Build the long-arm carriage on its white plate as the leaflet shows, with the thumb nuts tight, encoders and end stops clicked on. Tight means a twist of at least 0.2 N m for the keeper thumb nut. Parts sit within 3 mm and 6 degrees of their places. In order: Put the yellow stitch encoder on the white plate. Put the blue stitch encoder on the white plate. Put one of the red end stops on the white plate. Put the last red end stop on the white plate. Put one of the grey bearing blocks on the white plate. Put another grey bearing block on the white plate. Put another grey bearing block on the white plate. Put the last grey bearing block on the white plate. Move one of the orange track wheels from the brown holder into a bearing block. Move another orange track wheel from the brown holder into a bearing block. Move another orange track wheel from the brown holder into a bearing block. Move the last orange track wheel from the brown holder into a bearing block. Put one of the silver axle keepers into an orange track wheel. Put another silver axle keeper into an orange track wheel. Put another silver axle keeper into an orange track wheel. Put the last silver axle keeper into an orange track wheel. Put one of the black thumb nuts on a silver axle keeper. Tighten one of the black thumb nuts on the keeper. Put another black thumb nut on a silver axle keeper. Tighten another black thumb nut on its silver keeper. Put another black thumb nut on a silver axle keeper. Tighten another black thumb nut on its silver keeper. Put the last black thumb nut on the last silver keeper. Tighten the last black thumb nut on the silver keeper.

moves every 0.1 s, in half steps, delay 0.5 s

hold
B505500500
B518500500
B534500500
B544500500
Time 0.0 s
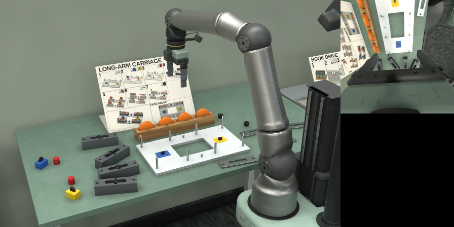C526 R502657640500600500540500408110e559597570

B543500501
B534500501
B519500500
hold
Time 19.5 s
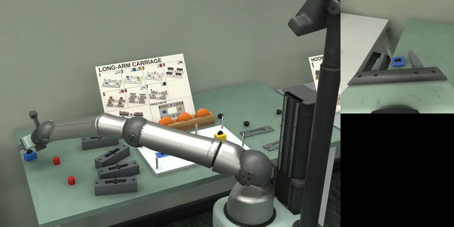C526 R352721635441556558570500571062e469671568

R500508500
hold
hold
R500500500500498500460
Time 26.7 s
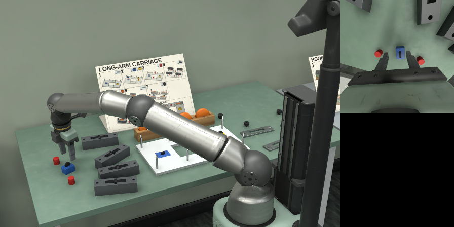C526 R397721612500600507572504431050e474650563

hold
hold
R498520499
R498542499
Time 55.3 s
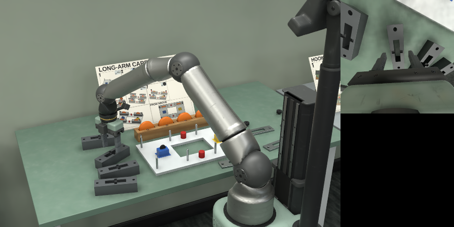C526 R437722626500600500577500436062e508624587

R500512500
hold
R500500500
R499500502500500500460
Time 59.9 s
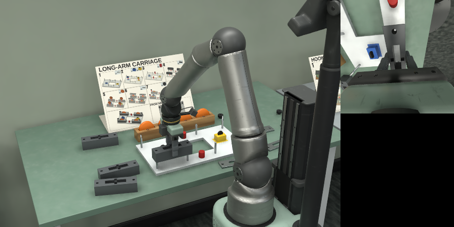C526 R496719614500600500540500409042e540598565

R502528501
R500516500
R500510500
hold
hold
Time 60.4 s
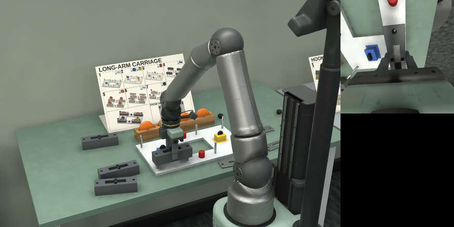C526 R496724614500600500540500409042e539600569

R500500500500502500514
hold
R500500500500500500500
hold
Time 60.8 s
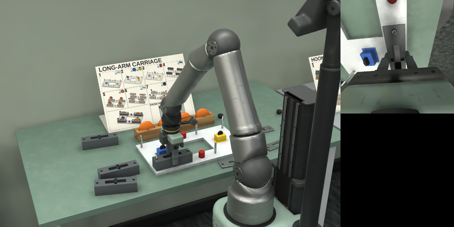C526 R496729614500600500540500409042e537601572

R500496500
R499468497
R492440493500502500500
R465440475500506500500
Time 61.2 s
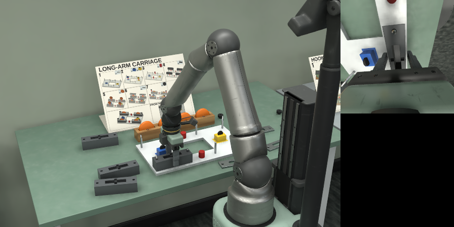C526 R496729614500600500540500408056e537601572

R435458457500510500506
R421472445500512500500
R418482442500512500500
R418490442498512499500
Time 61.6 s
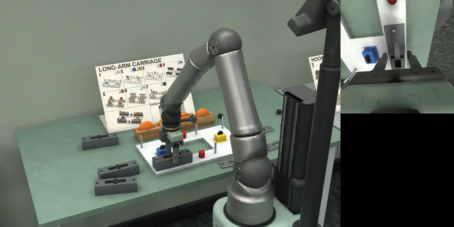C526 R496724613500600500540500408056e538600570

R417494443500512500500
R418498442500512500500
R416504441500512500500
R417512443499514502500e452520507
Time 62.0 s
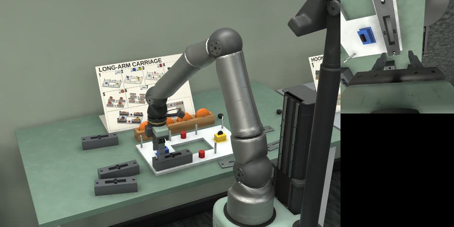C526 R482715603500600500532500405062e537598562

R421520445499512502500
R440532457500510500500
R457538468500508500500
R478524485
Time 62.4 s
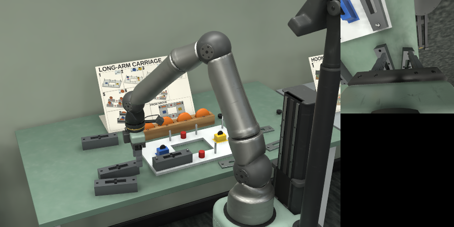C526 R463714590500600500523500403062e529599560

hold
hold
R501526503
R500552500
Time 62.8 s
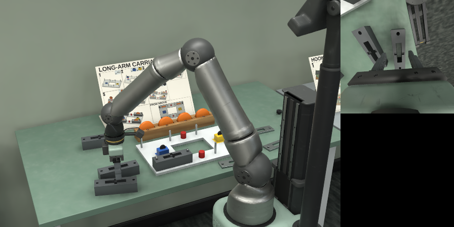C526 R448720579501600500514500401062e517604561

R500548500500502500500
R500528500
R500516500
R500512500
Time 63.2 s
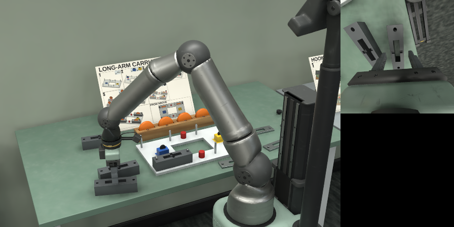C526 R446722578500600500513500401062e514606561

hold
hold
R500500500500500500460
R500500500500500500460
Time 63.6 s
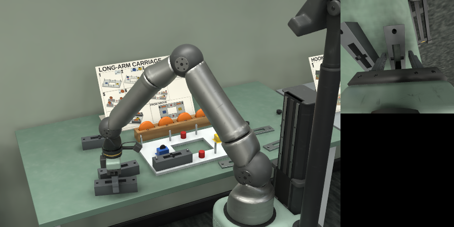C526 R446731578500600500513500401062e509610563

R500500500500500500460
R500500500500500500490
R500500500500500500490
R500500500500500500490
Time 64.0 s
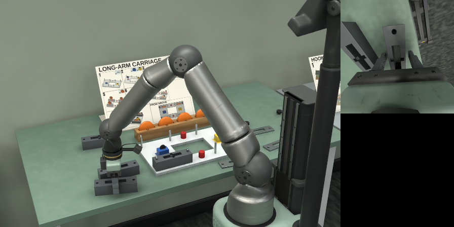C526 R446732578500600500513500401061e509610564

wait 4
R502472501500508500500
R505444504500520500500
R512436507500528500500
R519442512500532500500
R525446514500534500500
R530450516500536500500
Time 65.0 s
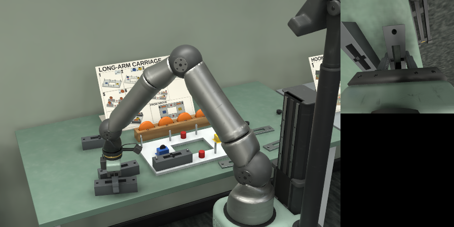C526 R446732578500600500512500401042e509610564

R535456520500536500500
R541462523500536500500
R544466524498536499500
R546470525498534499500
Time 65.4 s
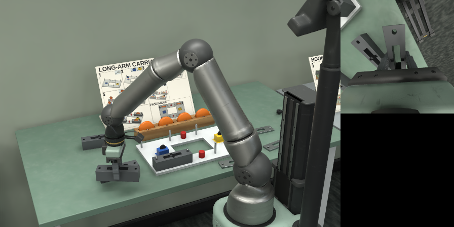C526 R449719580500600500489500401042e516604559

R547474527500534500500
R547478527501536498500
R550480526501536498500
R551482529500534500500
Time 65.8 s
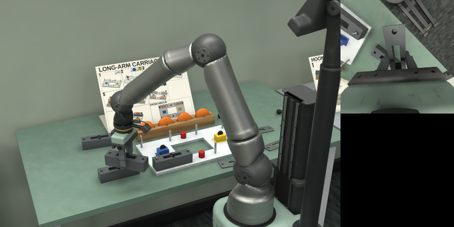C526 R458709585500600500462500408042e525600555

R551486529500534500500
R551488529500536500500
R551490529500536500500
R551492529500534500500
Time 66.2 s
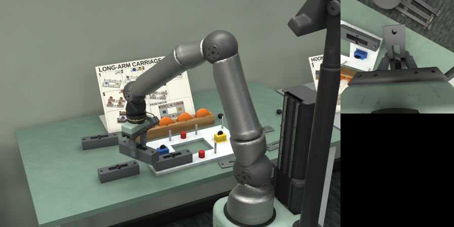C526 R468704591500600500438500422042e533596552

R551494529501534498500
R553494530501536498500
R553496530500536500500
R553498530500536500500
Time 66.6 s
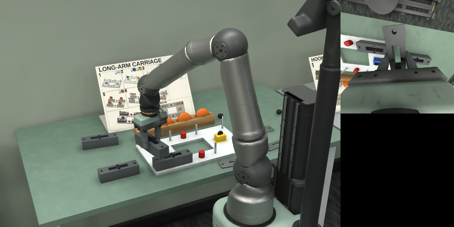C526 R480701597500600500419500442042e539594550

R554498528500534500500
R551500529500534500500
R551500529500536500500
R553502530501536498500
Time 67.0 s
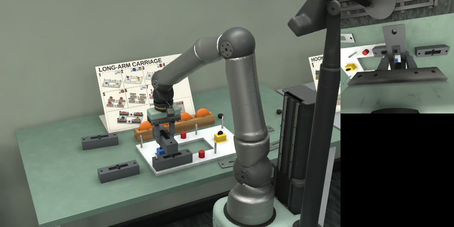C526 R491700604500600500406500466042e544593548

R553502530501534498500
R551504529500534500500
R553504530500536500500
R553506530500536500500
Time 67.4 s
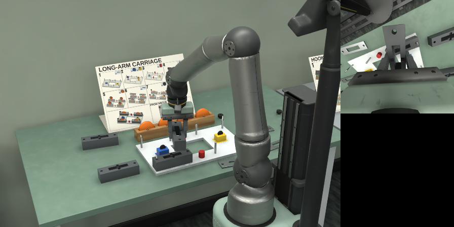C526 R503700610500600500400500493042e547593548

R551506529500536500500
R551506529500534500500
R551508529501534498500
R551508529501536498500
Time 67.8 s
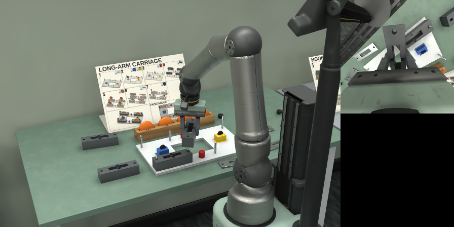C526 R515701617500600500402500521042e549593549

R552510527500536500500e505504519
R552510527502534501500
R551510529502534501500
R548512530500534500500
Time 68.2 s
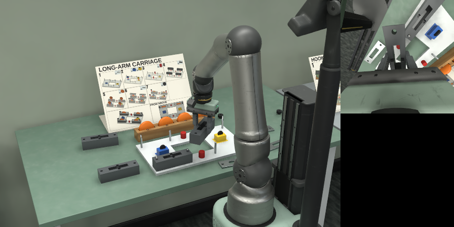C526 R527703624500600500412500547042e549593552

R551516529500536500500
R550518526500536500500
R546518525501534498500
R541520523501530498500
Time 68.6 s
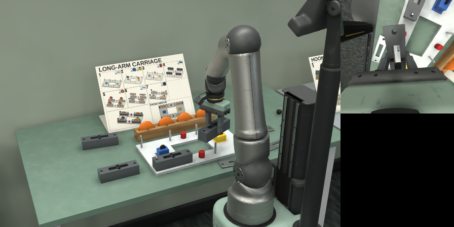C526 R538705630500600500428500569042e549594556

R525514514500518500500
hold
hold
hold
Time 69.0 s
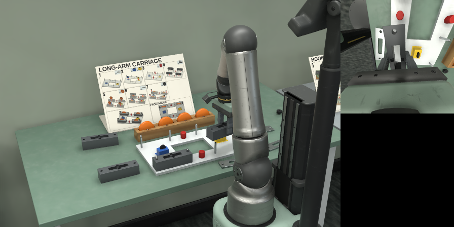C526 R549709636500600500450500586042e548596563

hold
hold
R498498499
hold
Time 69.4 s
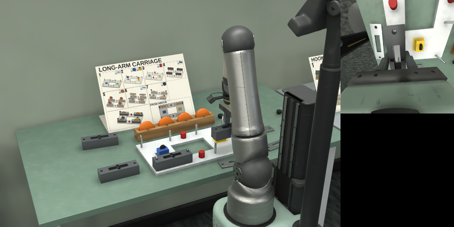C526 R554712639500600500460500592042e547598568

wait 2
R499504497
R499510497
R500522500
R502532501
R500528500
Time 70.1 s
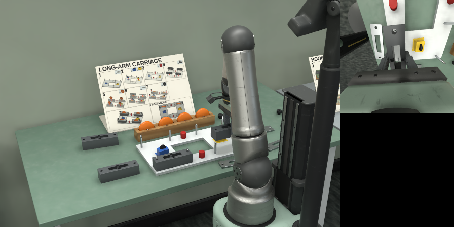C526 R553712639500600500460500591042e547598567

R498518499
hold
R500500500
hold
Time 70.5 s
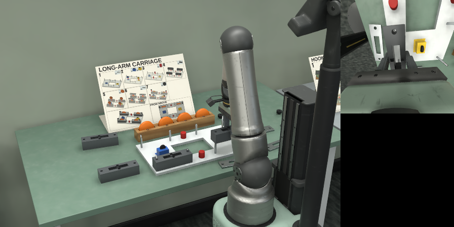C526 R553716639500600500460500591042e546599569

hold
R500520500
R500542500
R500540500
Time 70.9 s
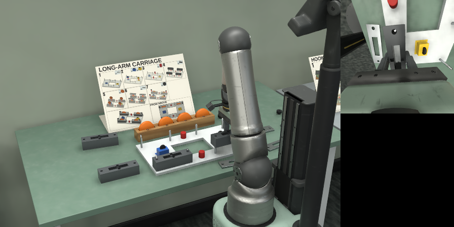C526 R553719639500600500460500592042e545600572

R501528498
R498518499
R498510499
R500504500
hold
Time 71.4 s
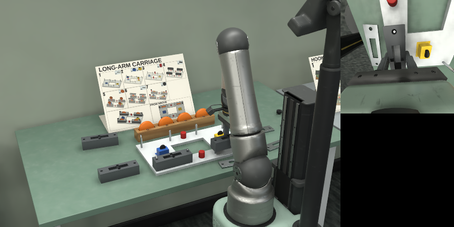C526 R553725639500600500460500591042e544601575

hold
R500500500500500500514
hold
hold
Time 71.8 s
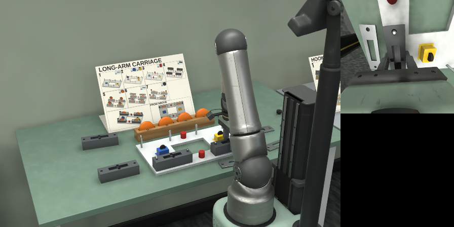C526 R553729639500600500460500592042e543603579

hold
R498482499
R494448498
R472434489e512474447
R438446478
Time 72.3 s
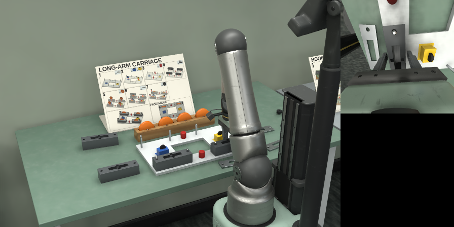C526 R553729639500600500460500591056e543603579

R413464470500500500506
R402478465
R400484465
R399488467
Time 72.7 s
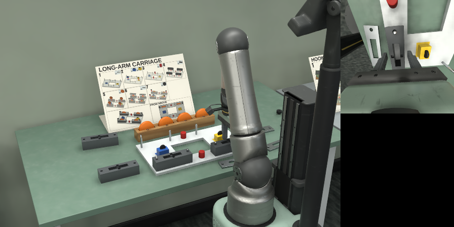C526 R552722638500600500460500592056e544601575

R399492467
R397494466
R398496464500502500500
R398498464
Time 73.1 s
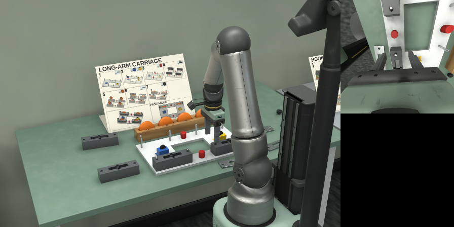C526 R532714631500600500460500592062e543597564

R399500467
R399502467499500502500
R398504464e464512503
R400506465
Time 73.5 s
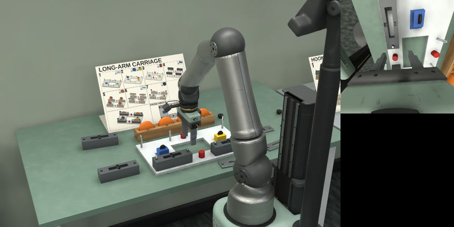C526 R510712623500600500460500592062e538597559

R399510467
R398512464
R400516465
R402520465
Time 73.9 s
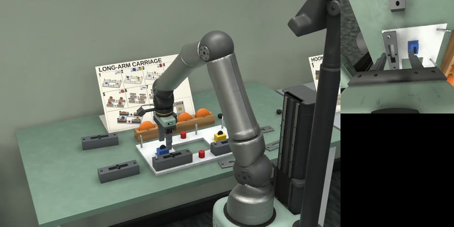C526 R487712615500600500461500592062e531598557

R413526470
R432532477
R456528487
hold
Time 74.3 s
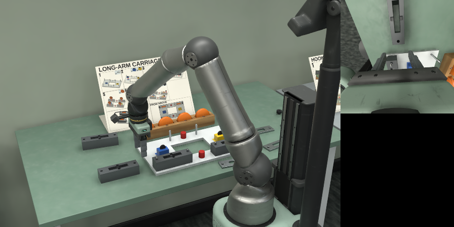C526 R464715607500600500461500592062e520602558

R498500499
R503500499500502500500
hold
R500500500
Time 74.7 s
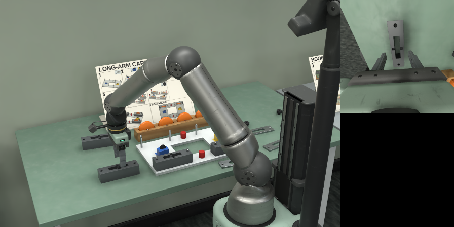C526 R447721601500600500461500592062e507609558

R500514500e498504510
R500540500
R500550500
R501538498
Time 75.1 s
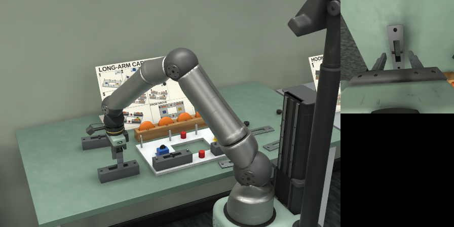C526 R446722601500600500461500592062e505610558

R500522500
R500514500
R500508500
hold
